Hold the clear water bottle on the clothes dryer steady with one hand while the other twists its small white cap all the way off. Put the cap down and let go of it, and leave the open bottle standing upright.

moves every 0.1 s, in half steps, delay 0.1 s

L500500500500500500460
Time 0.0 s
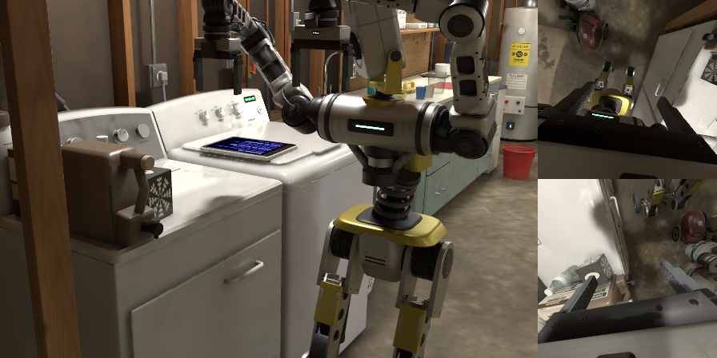C516 R469551624500600500584500445110e488520689 L528542574500600500417500555110e596503554

R498504506498504492500 L500500500500502500460
R492510514494510480500 L500500500500508500467
R486518526488520466500 L500500500500514500500
R480526536484530454500e476560534 L498500500500518500500
R474530542482538444500e480566536 L498500502500520500500
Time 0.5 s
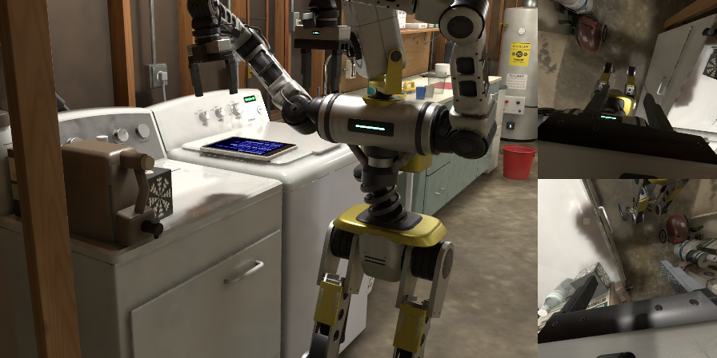C516 R466555629523597490572476435110e483529694 L528542574500600500422500563059e595504553

R468532544480544438500e490564536 L500500502500520500500
R464534546480546436500e502554534 L500500500500520500500
R460534544482548438500e510538528 L500500500500522500500
R456534542482550440500e510526520 L500500500500522500500
R452534540484552442500e512518516 L502500500500522500500
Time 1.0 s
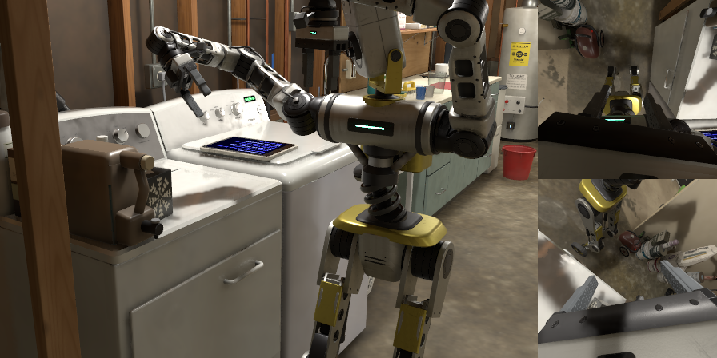C516 R456564641560565453511435425110e484542703 L528542574500600500436500577059e594505551

R450536540486554442500 L502500500500520500500
R446538540488556444500 L500500498500520500500
R440540538490556446500 L498500498500522500500
R438542536490556448500 L500500500500522500500
R436546536492556452500 L500500502500520500500
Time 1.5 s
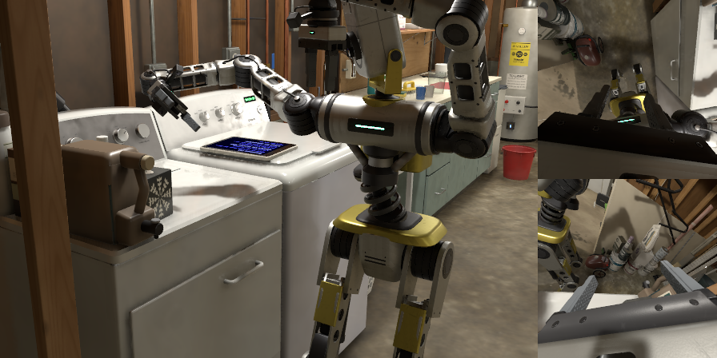C516 R440574652549525416440440447110e484548705 L528542574500600501453499588059e593507549

R434548536496558454500 L500500500500520500500
R430550534498558456500 L500500500500520500500
R428550534498558456500 L500500500500520498500e498502500
R426554536500558458500 L500500500500522498500
R426558536502558462500 L500500500500522500500
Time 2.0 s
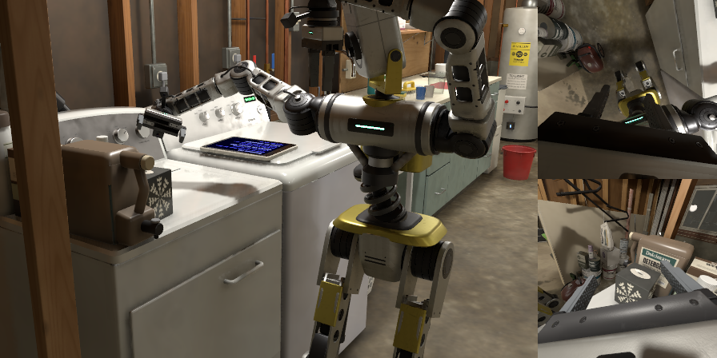C516 R421588662504510401404473493110e483552706 L528542574500600501471500596059e592508548

R424560534504558466500e498500498 L500502500500520500500
R424562534506556468500 L500502500500520500500
R430558532508548474500 L500500500500522500500
R440552526508538482500 L500500500500522500500
R456540518506524488500 L500500500500518500500
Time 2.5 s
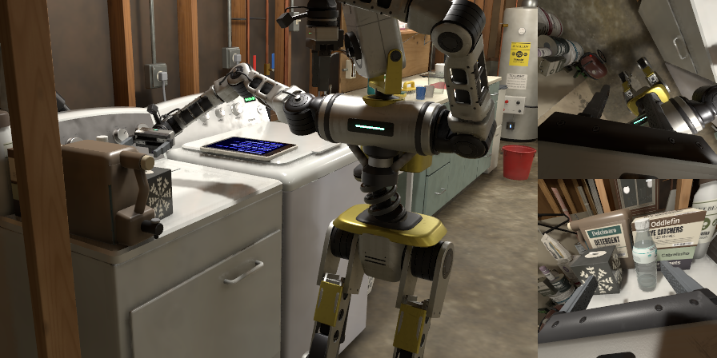C516 R402604671462519409408498538110e481554705 L528542574500600501492499600059e591509546

R470526512 L500500500500512500500
R484516506 L500500500500508500500
R494506502500502500500 L500500500
hold
hold
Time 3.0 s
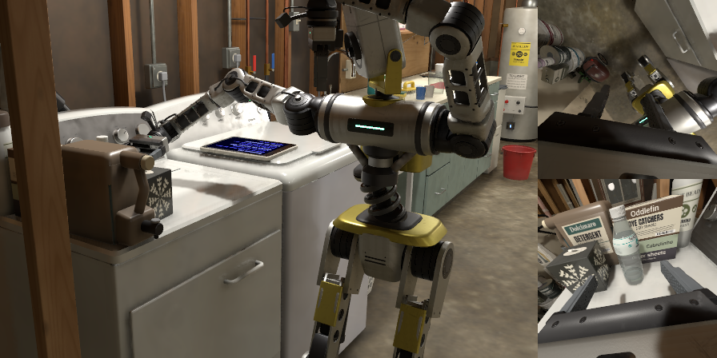C516 R397608673458521412410501543110e479557704 L528542574500600501498499600059e590510545

R498500496
R490506482
R482510464
R474512446
R468516436
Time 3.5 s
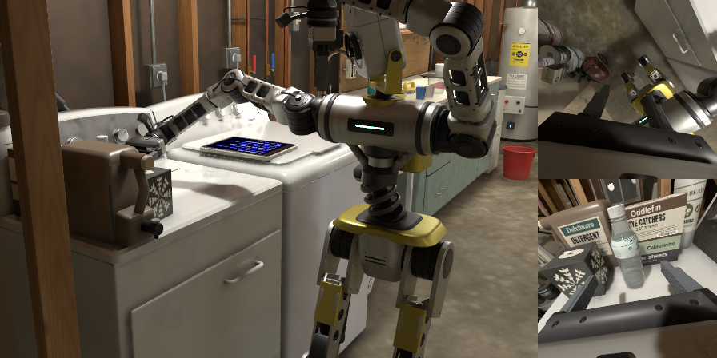C516 R394609665458521412410500543110e476558702 L528542574500600501498499600059e590510545

R464518432
R464518434
R470514444
R478510454
R484508468
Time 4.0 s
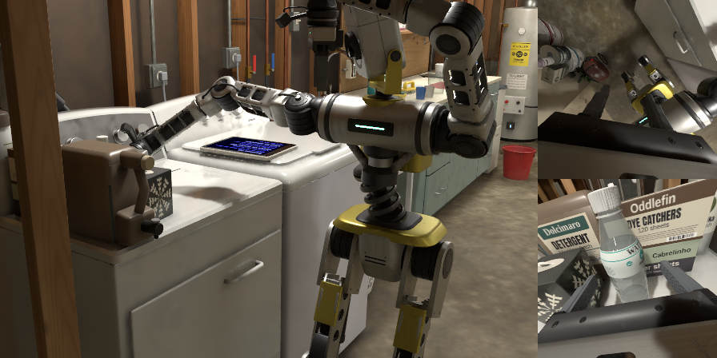C516 R385614649458521412410500543110e469563696 L528542574500600501498499600059e590510545

R488506478
R494502488
hold
hold
hold
R500502500500500500460
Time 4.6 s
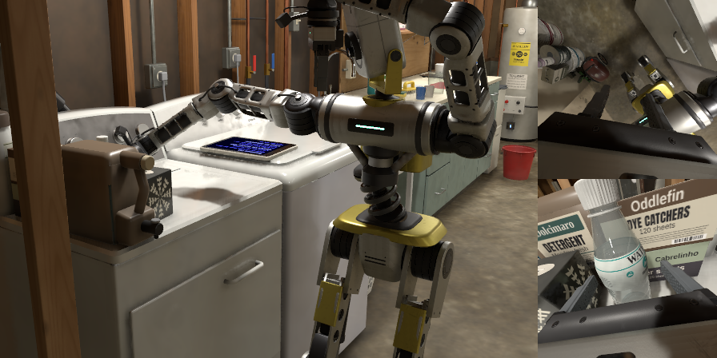C516 R384614646458521412410500543110e468564695 L528542574500600501498499600059e590510545

R500502500500500500460
R500500500500500500460
R500500500500500500460
R500500500500500500460
R500500500500500500490
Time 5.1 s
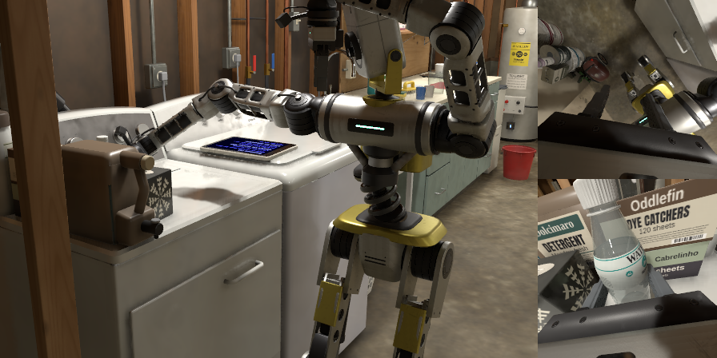C516 R384614646458521412410500543058e468564695 L528542574500600501498499600059e590510545

R500500500500500500490
R500500500500500500490
R500500500500500500490
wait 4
R502492502 L490510508502502504500
R506484506500498500500 L480520516506504508500
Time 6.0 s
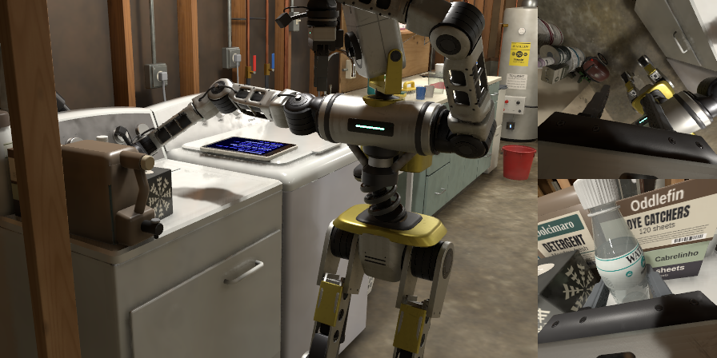C516 R384614646458521412410500543057e468564695 L528542574500600501498499600059e590510545

R520484518500492500500 L468532526508508514500e494508492
R536488530500488502500 L458542532512510518500e492512488
R552496546500482502500 L456544536514510518500
R564498554500478500500 L456544536514510518500
R570500556500476500500 L454544536514510520500
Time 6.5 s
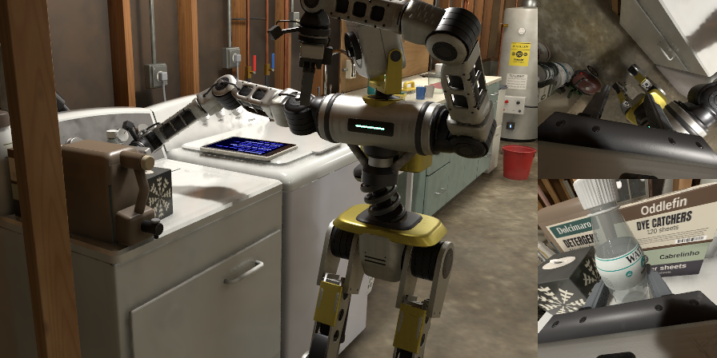C516 R393611654468521408406500533057e472561699 L518553583487598511507490599059e586515542

R576500550500474500500 L456544536514510520500
R586500526500470500500 L456544536514512520500
R592500502500466500500 L456542536512512520500e480524488
R592500478500464500500 L456542534512510518500e478524492
R590500464500464500500 L456542534514510518500e476530490
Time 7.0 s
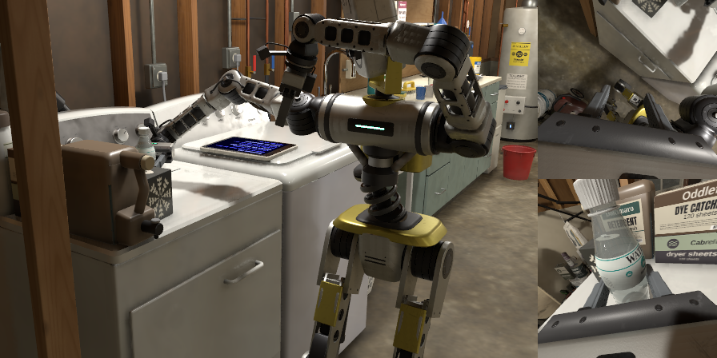C516 R416611661493521402400500507057e477557702 L506565593471592525520480596059e580522538

R588498456500466500500 L456544534514510520500e474534488
R586498454500466500500 L456542536514510520500e474534490
R584500454500466500500 L456542536514510520500
R582502456500466500500 L456542536514510518500
R574502460500470500500 L458542534514510518500
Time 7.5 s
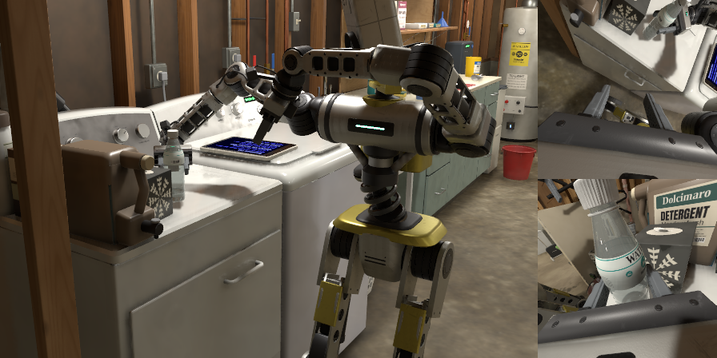C516 R439611650524521405403500476057e480551703 L493577603459582540533472590059e572532536

R562502466500474500500 L458540534512510520500
R544506474500482500500 L464534530510510518500
R530508484500488500500 L470530524510508514500
R516510492 L478522518508504510500
R504512496500498500500 L486514512504502506500
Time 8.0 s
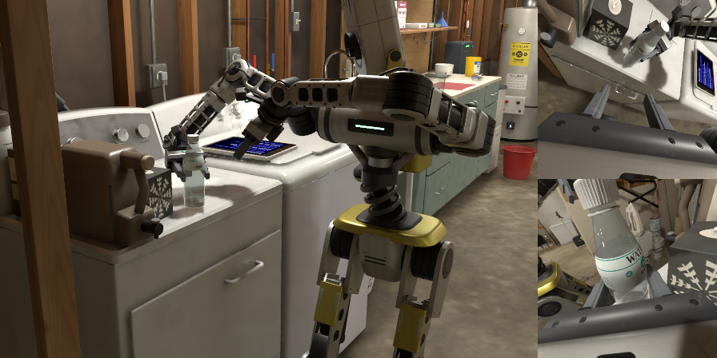C516 R452613642540521411409500459057e480551703 L484586611452570553545469583059e565543536

R500508500 L494506506502502504500
L498502502
R500500500
hold
hold
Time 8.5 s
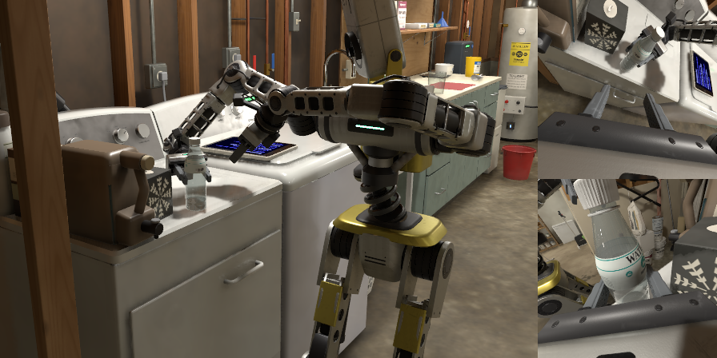C516 R452614642541521411409500458057e479551703 L482587612450568554547469582059e564544536

R502500496504500504500
R506498492510500510500
R512498488516500516500
R514498486520500518500
R516500484522500520500
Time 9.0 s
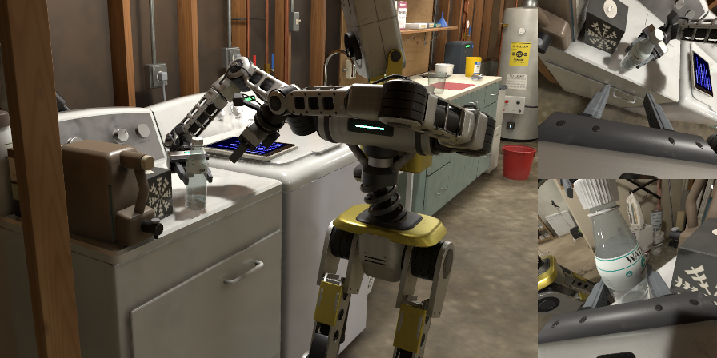C516 R454614640538532413409496458057e484546704 L482587612451568554547469583059e564544536

R516502484522500520500
R514504484522500520500
R514504484522500520500
R514506484522500522500
R514508486522500522500
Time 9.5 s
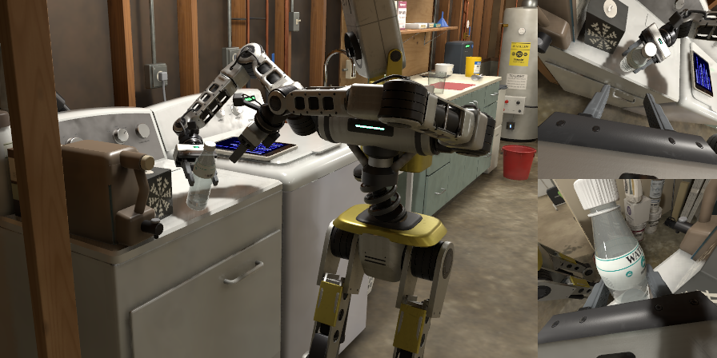C516 R458615636530557423411487456057e490536703 L482587612451568554547469583059e564544536

R514508486522500520500
R514510486522500520500
R514512486522500520500
R512512486522500520500 L500502500
R510510490518500516500 L492510508
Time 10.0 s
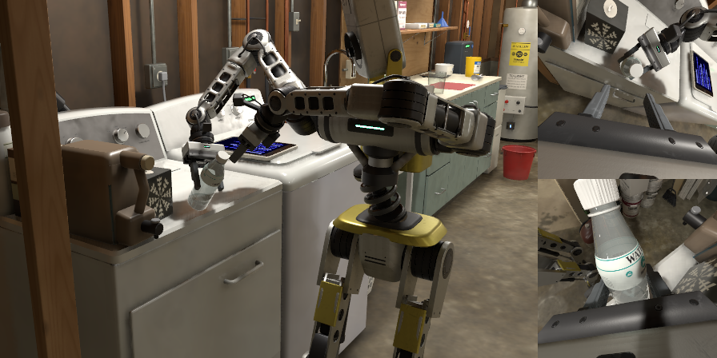C516 R462618632517576437414480453057e493526698 L482587612451568554547469583059e564544536

R508506492512500512500 L484520516498502502500
R504502496506500506500 L480528524496504502500e478504524
L478532526496504504500
R500500502 L478530522498504504500
L482524518498502502500
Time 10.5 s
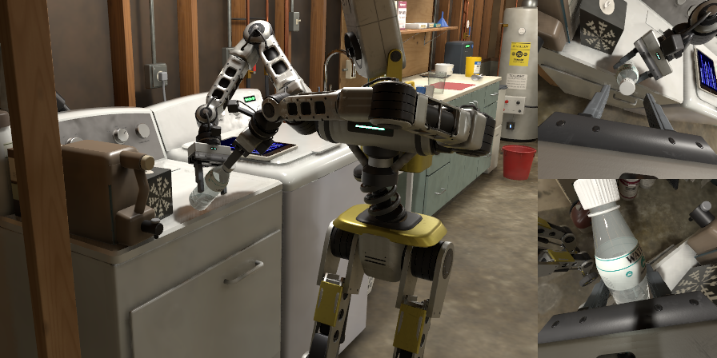C516 R463619630511582444416477451057e494522696 L478594617451568554550472582059e559547541

L486518514498502502500
L492512510
L496506504
hold
hold
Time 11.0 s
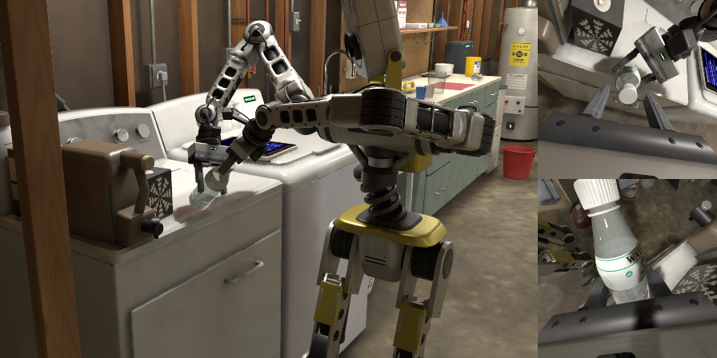C516 R463619630511582444416477451057e494522696 L475598620451568554551473581059e556549544

L498504502
L498508504
hold
L500502500
hold
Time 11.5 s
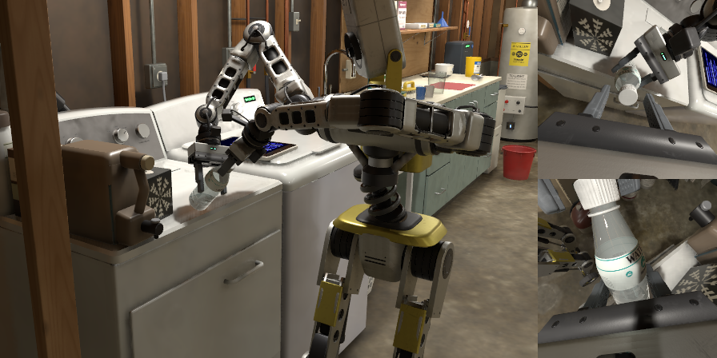C516 R463619630511582444416477451057e494522696 L475599620451568554551473581059e556549544

hold
L500500500500500500460
L500500500500500500460
L500500500500500500460
R500500500 L500500498500500500490
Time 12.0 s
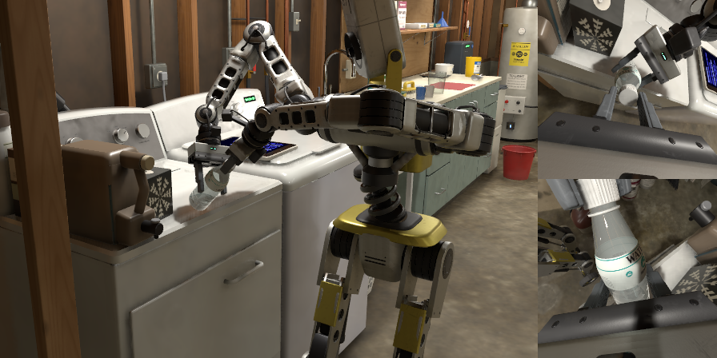C516 R463619630511582444416478451057e494522696 L475599620451568554551473581029e556549544

L500500500500500500490
L500500500500500500490
hold
hold
hold
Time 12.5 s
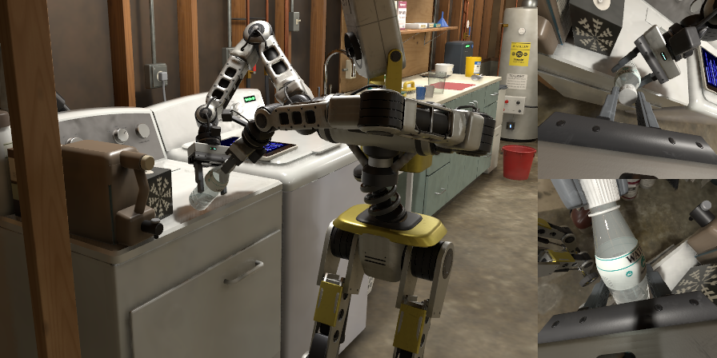C516 R463619630511582444416478451057e494522696 L475599620451568554551473581029e556549544

hold
L500500500506492494500
L500500500514480484500
L500500498524466472500
R500500500498502504500 L500500498534454464500
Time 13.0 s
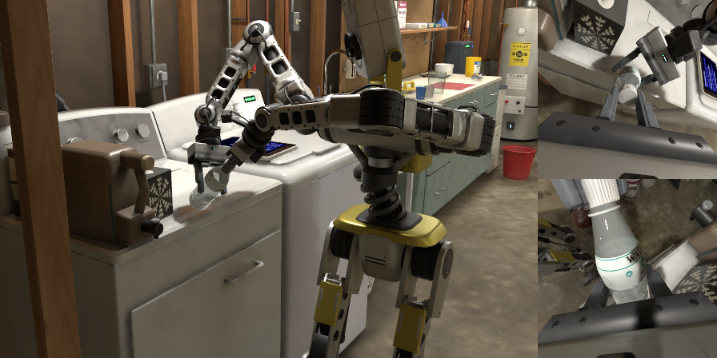C516 R463620630512582444416478450057e493522695 L475599620451568554541463584029e556548545

L500498498542440454500
R500498500 L500498498548432446500e504464516
L500498498550430444500
L500500498550430444500
L500500498550428444500
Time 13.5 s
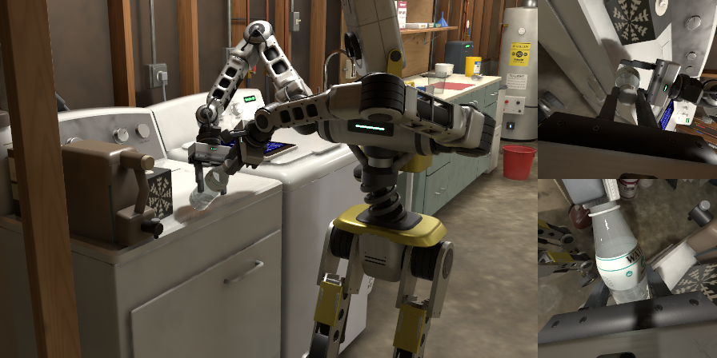C516 R463620630510582444415477452056e494522696 L475598620451568554469428562029e557541548

L500500498550428444500
L500500498550430444500
L500500498550430444500
L500500498550428444500e502482514
L502500498550428444500e502492506
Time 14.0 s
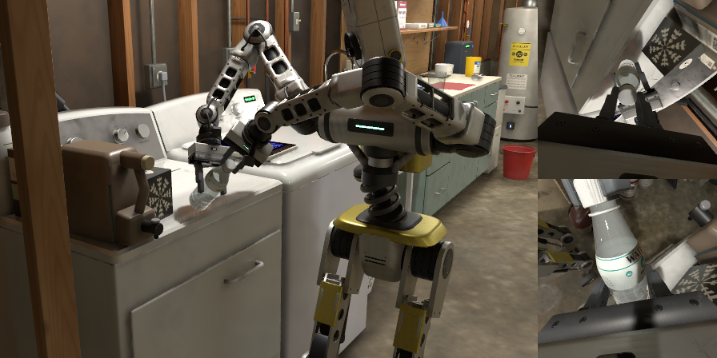C516 R463620630510582444416477452056e494522696 L475598620450568554415448487029e557535552

L502502498550430444500e500498502
L502502498550430444500e500498500
L502502498550430444500e500498500
L502502498550430442500e500498502
L502500498550430442500e500498502
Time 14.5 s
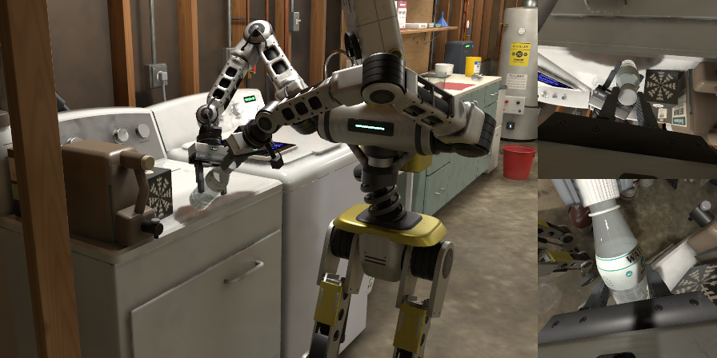C516 R463620630510582444416477451056e494522696 L475598620450568554437514424029e558534553

L502500500550430444500e500498502
L502500500550430444500e500498502
L502500500550430442500e500498502
L502500500552430442500e500498502
R498500500500500500500 L504502500552430444500e502500498
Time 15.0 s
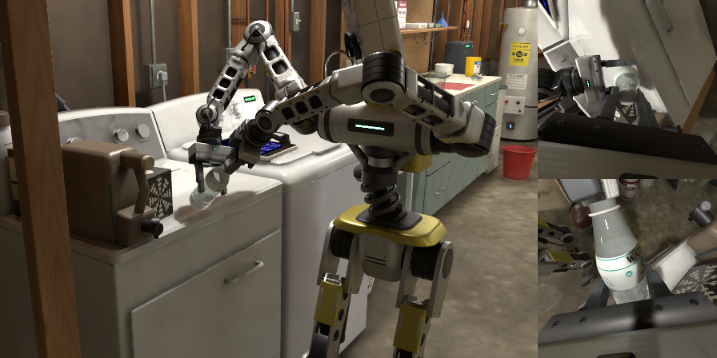C516 R463619630510582443416477451056e494522696 L475598620450568554514567427029e558534553

L504500500550430444500e500502498
L502500500552430444500e500502498
L502500500552430444500e500500498
L502498500552430442500e500500500
L502498500552430444500e500500500
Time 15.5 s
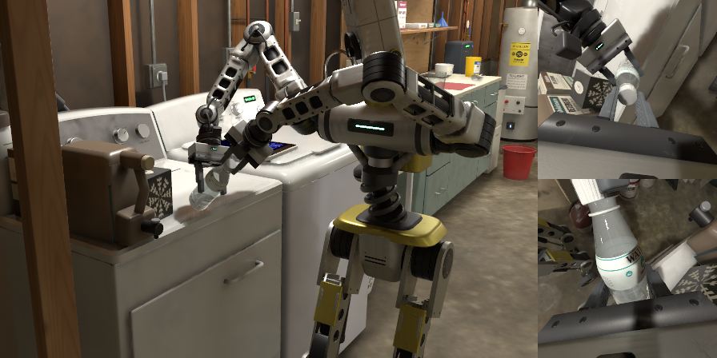C516 R463620630510582444416476451056e494523696 L475598620450568554579561495029e558534553

L500500502550432446500e502498500
L500500502540444456500e500500500
L502498500528460468500
L504496498516480484500
L504496496506494496500
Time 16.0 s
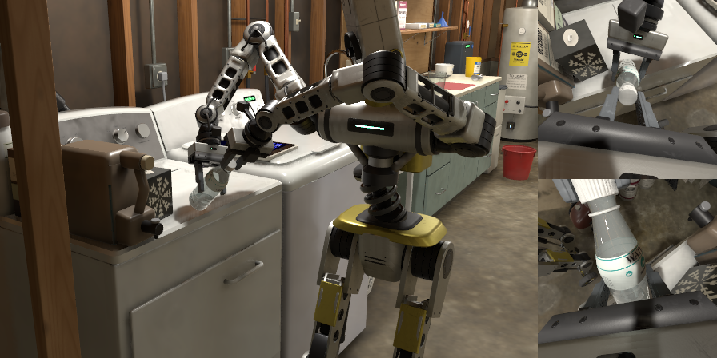C516 R463619630510582443416477451056e494523696 L475598620451569553583518553029e558533553

hold
L500498498500500500500
hold
hold
L504492494
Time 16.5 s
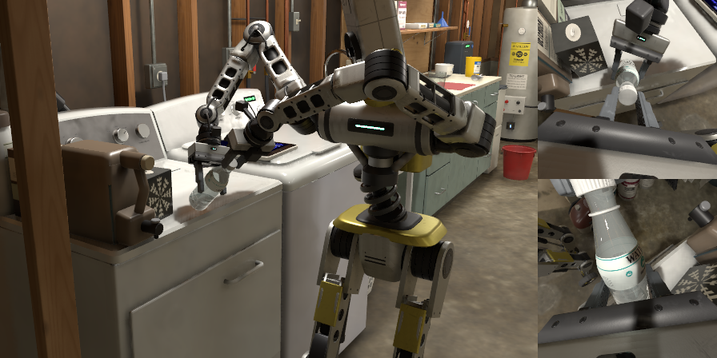C516 R463620630510582443416477451056e494523696 L476597619451568554582517554029e559533553

L510486490
L516480484
R500498500500500498500 L518474480
R498496504496500494500 L520468478500504506500
R494494506492500492500 L518468478498508514500
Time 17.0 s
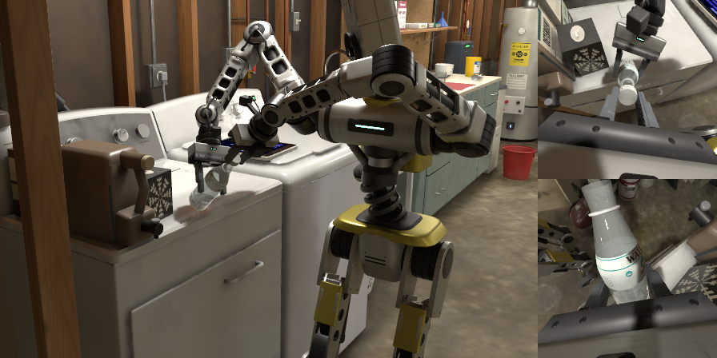C516 R463619630511582443416478451056e494523697 L479592615450568554582517554029e564529548

R492490508484500486500 L508474484498514524500
R488488512480500480500e494534522 L498482494498516530500
R486488514478500480500e490536520 L494488500498518534500
R486490516478500480500e488536518 L494490500498518534500
R486490516478500480500 L494490500498518534500
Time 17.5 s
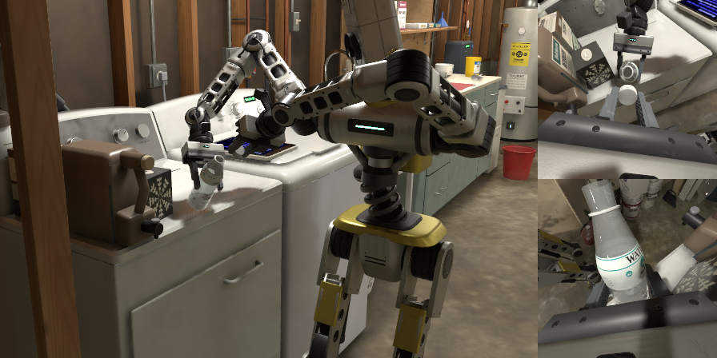C516 R460616633523568430412483455056e492532702 L480586613442555560582540542029e568535538

R486492514478500480500 L492492500498518534500
R486492514478500480500 L494490500498518534500
R486494516478500478500 L494492502498516532500
R486496516478500478500 L494492502496516532500
R484498516478500480500 L494492502496518534500
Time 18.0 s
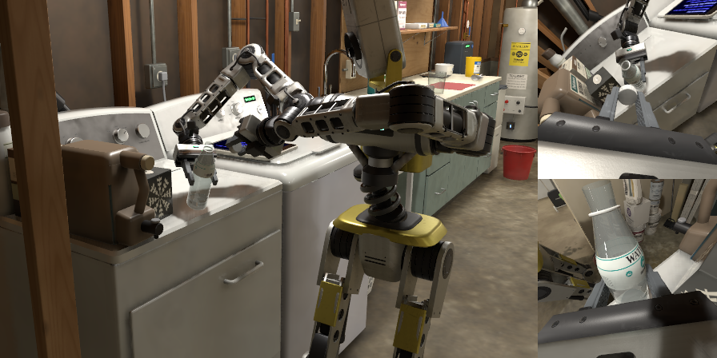C516 R456614638534546418410492458056e486542705 L478584613438538569571565528029e568551530

R484498516478500480500 L494490502498518534500
R486500516478500480500 L494492500498518534500
R488502514482500484500 L496492502498518534500
R490500510488500488500 L496492502498518534500
R496492504494500494500 L496492504498518534500
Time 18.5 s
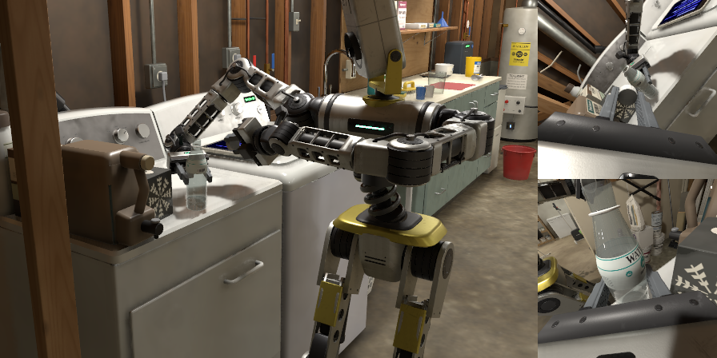C516 R452614642540523411409499459056e480551703 L477582613442520579550585515029e567579528

R494486504 L496492502498518534500
R480486512500508500500 L498492502498518534500
R464490520500516500500 L498494502496518534500
R446494530500522500500 L498494504496516534500
R432498536500526500500 L498492504498516532500
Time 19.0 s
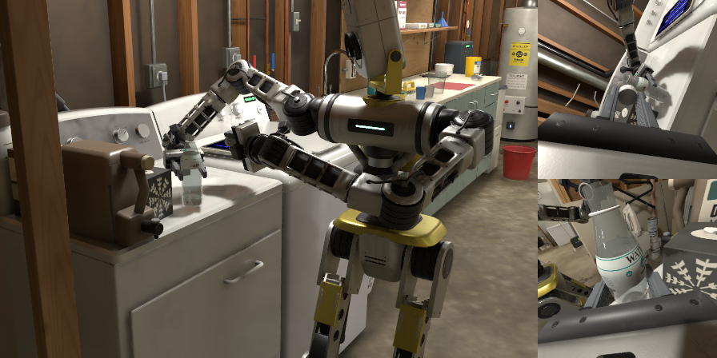C516 R446611646533521408406500466056e481551704 L476580614452505588522597506029e565597537

R426500540500528500500 L498494502498516528500
R424500540500530500500 L498496500498512524500
R426500538500530500500 L498496500498508518500
R426500536500530500500 L500498502498506512500
R424500536500530500500
